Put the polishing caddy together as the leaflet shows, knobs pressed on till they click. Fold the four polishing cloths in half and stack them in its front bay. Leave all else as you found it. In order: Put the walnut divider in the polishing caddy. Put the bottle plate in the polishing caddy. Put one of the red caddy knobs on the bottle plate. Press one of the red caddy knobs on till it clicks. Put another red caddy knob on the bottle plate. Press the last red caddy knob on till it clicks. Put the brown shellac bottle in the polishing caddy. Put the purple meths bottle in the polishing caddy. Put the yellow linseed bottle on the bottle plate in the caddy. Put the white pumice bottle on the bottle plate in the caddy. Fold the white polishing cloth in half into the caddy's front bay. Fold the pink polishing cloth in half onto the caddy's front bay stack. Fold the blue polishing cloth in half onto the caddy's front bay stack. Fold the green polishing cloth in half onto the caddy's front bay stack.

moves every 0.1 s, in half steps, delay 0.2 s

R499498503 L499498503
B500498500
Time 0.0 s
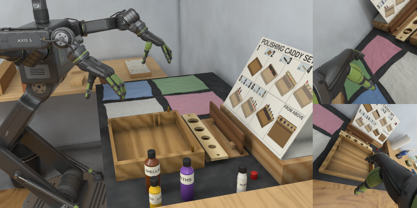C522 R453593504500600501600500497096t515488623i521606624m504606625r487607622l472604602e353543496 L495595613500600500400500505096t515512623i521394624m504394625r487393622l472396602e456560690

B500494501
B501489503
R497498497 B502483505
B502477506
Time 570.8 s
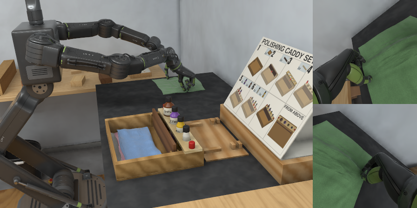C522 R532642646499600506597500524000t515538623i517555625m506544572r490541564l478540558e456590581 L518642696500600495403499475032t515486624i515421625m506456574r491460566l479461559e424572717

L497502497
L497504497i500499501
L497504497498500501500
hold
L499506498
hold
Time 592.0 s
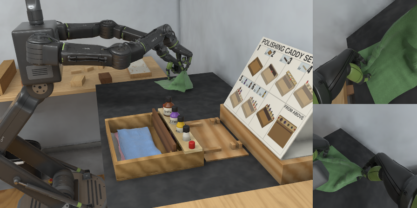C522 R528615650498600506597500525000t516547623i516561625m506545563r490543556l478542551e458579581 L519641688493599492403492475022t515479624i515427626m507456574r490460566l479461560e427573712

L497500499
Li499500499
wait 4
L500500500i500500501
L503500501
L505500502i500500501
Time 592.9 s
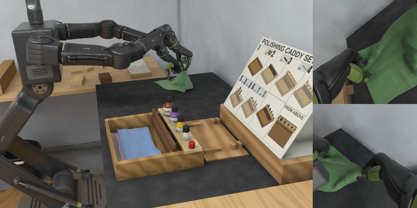C522 R528616650498600506597500525000t516547623i516561625m506545563r490543556l478542551e458579581 L519641688493599492403492476022t515479624i515427625m507456574r490460566l479461560e427573711

L507500501
L507500501i500497501
L507500501502500499500i500495501
L509500501i500493501
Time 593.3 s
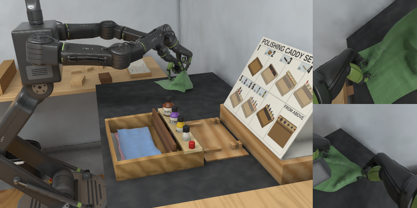C522 R528615650498600506597500525000t516547623i516561625m506545563r490543556l478542551e458579581 L520641689493599492403491475020t515479624i515431625m507456574r490460566l479461560e428574709

L509502501
L509502501i499492500
L510500502i499491501
L512500502i499490501
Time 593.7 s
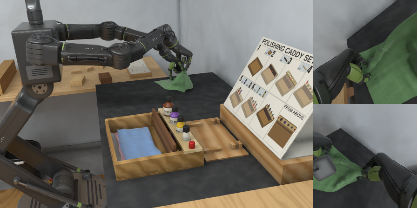C522 R528615650498600506597500525000t516547623i516561625m506545563r490543556l478542551e458579581 L522641689494600493403492475020t515479624i516432625m507456574r490460566l479461560e429575706

L510502502i499491501
L509502501501500497500i499491501
L509500501
L508500503i499491501
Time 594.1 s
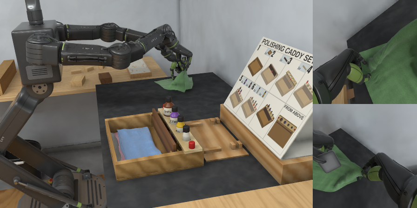C522 R528615650498600506597500525000t516547623i516561625m506545563r490543556l478542551e458579581 L525641690494600493403492475021t515479624i515430625m507456574r490460566l479461560e430577702

L508502503i499492500
L505502502
L504500500
L504500500
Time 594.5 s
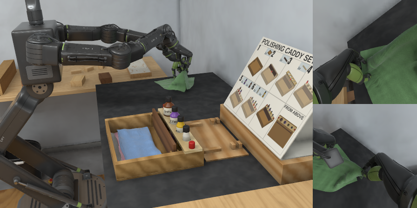C522 R528615650498600506597500525000t516547623i516561625m506545563r490543556l478542551e458579581 L528641690495600493403493475022t515479624i515428625m507456574r490460566l479461560e431578698

hold
hold
L496500500i499495501
hold
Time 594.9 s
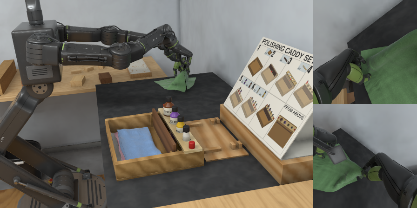C522 R529616650498600506597500525000t516547623i516561625m506545563r490543556l478542551e458579581 L529641690495600493403493475023t515479624i515425625m507456574r490460566l479461560e432579694

hold
L496496500501500497500i500496501
L496492500
L496488502501502497500i500498500
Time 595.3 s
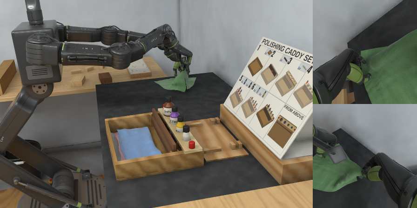C522 R528615650498600506597500525000t516547623i516561625m506545563r490543556l478542551e458579581 L529641690495600493403493475023t515479624i514425626m507456574r490460566l479461560e432579695

L495484498i500501500
L490482498501500497500i500504499
L486482497500500496500i500504499
L478488499
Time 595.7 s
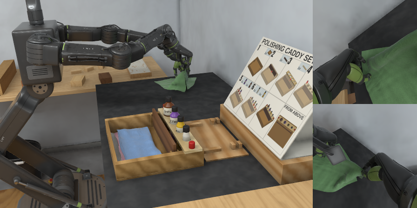C522 R529616650498600506597500525000t516547623i516561625m506545563r490543556l478542551e458579581 L529639690497600494403495476024t515479624i515423626m507456574r490460566l479461560e431577699

L469492498501500497500i500502500
L465496495501500497500
L465498495
L472504497499500498500
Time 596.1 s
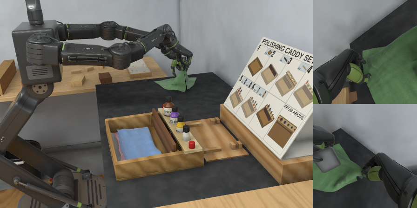C522 R529616650498600506597500525000t516547623i516561625m506545563r490543556l478542551e458579581 L525638690499600495403498476023t515479624i515427625m507456574r490460566l479461560e428572709

L482506499499500498500
L493508499
L497508499
L499508498
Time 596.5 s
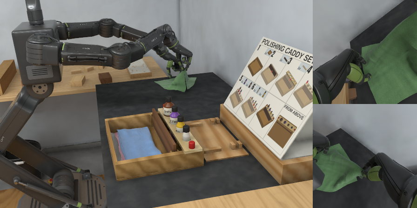C522 R529616650498600506597500525000t516547623i516561625m506545563r490543556l478542551e458579581 L520639690501600494403499476022t515479624i515427625m507456574r490460566l479461560e426571714

L497506499
L497502499
hold
hold
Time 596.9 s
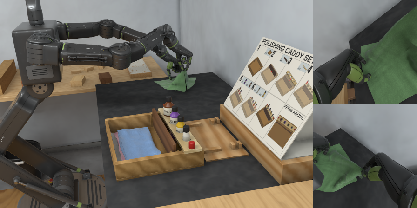C522 R529616650498600506597500525000t516547623i516561625m506545563r490543556l478542551e458579581 L520641690501600494403499476022t515479624i515427625m507456574r490460566l479461560e426573713

L498500501
L500500500
L500500500501500497500
L500500500
hold
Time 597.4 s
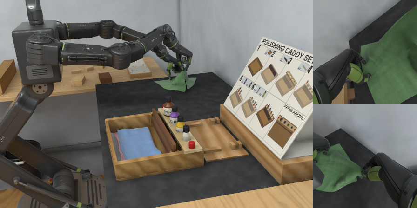C522 R529616650498600506597500525000t516547623i516561625m506545563r490543556l478542551e458579581 L521641690501600494403499476022t515479624i515427625m507456574r490460566l479461560e426573713

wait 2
L497500499
L497502499
L497504499
L497506499
Li500499500
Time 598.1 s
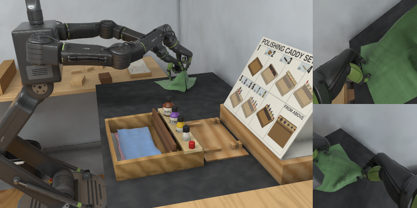C522 R528615650498600506597500525000t516547623i516561625m506545563r490543556l478542551e458579581 L521642690502600495403500476023t515480624i515428625m507456574r490460566l479461560e426573713

L497508499
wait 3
L497506499i501498500
hold
hold
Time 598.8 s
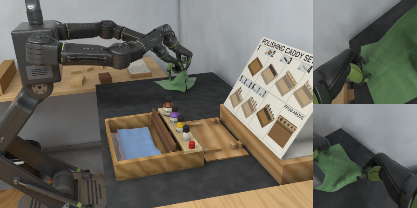C522 R528615650498600506597500525000t516547623i516561625m506545563r490543556l478542551e458579581 L521642690501600494403500476023t515480624i516427625m507456574r490460566l479461560e426574712

hold
Lt501493499i500504500
Lt501486498i501512498m500500497r500500497l500500498
Lt502479495i502519495l501500497
Lt501484496i501515496m500500497r500500497
Lt501490498i500504500m500500497r500500497l501499497
Lt500499500i499496502m500500497r500500497
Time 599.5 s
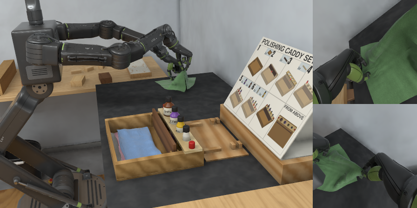C522 R528615650498600506597500525000t516547623i516561625m506545563r490543556l478542551e458579581 L521642690501600494403500476002t516466622i517443621m507456571r490460563l479461557e426574712

Lt500502502i499495503m500500497r500500497l500500498
Lt500503502i499496502m500500497r500499497l500500498
Lr500499499l500499499
Lm499500500l500499500
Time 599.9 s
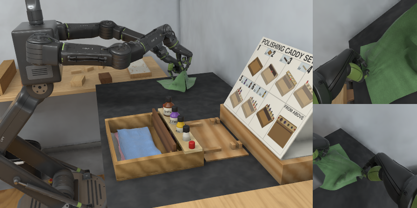C522 R528615650498600506597500525000t516547623i516561625m506545563r490543556l478542551e458579581 L521642690502600495403500476001t516465622i516442623m507456567r490460559l479461554e426574712

Lt499503501m500500502r500499502l500500502
Li499496501m500500503r500500502
Lm500500503r500500503l500500502
Lt499504501m500500503l500500502
hold
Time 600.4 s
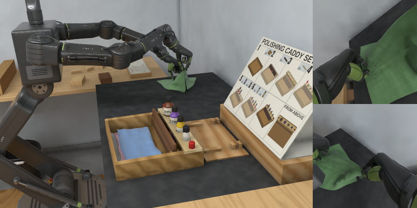C522 R528615650498600506597500525000t516547623i516561625m506545563r490543556l478542551e458579581 L521642690502600495403500476002t516465623i516441624m507456569r490459562l479460556e426574712

L498498501t499506501i499494501m500500502r500500502
L498490501499498503500t499511502i499490502m500500502l500500501
L500484500t499513501i499487501m500500502r500500502l500500502
L503478501t500510501m500500502r500500502
L507480501i500495500
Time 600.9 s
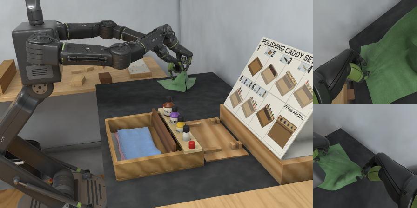C522 R529616650498600506597500525000t516547623i516561625m506545563r490543556l478542551e458579581 L522641690501600494403499475016t515475624i515431625m507456572r490459564l478460558e427573712

L509486501r500501501l501501501
L509494501
L507498501
hold
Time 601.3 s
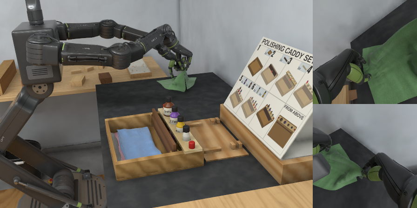C522 R529615650498600506597500525000t516547623i516561625m506545563r490543556l478542551e458579581 L524638691501600494403499475024t515480625i515426625m507456574r490460566l479461560e428573710

hold
hold
hold
L493500499
L490504498
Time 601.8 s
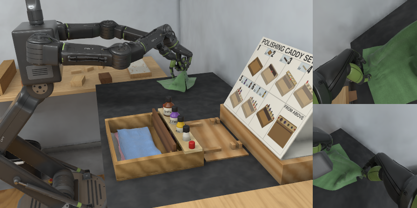C522 R528616650498600506597500525000t516547623i516561625m506545563r490543556l478542551e458579581 L525638691501600494403499475024t515480625i515426625m507456574r490460566l479461560e428573709

L490508498
L492510497
L493510499
L495506498
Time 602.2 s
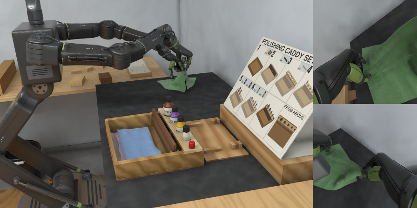C522 R529616650498600506597500525000t516547623i516561625m506545563r490543556l478542551e458579581 L523640691501600494403499475024t515480625i515426625m507456574r490460566l479461560e427574710

hold
L497500499
L497500499
hold
hold
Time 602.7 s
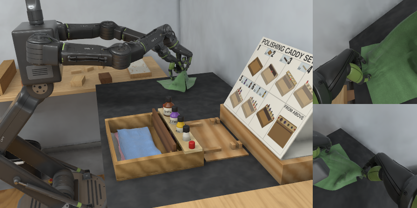C522 R528616650498600506597500525000t516547623i516561625m506545563r490543556l478542551e458579581 L523642691501600494403499475024t515481625i515426625m507456574r490460566l479461560e427574710

hold
L497502499
hold
L495504498t501499499
L495504498501500502500
hold
L497504499
hold
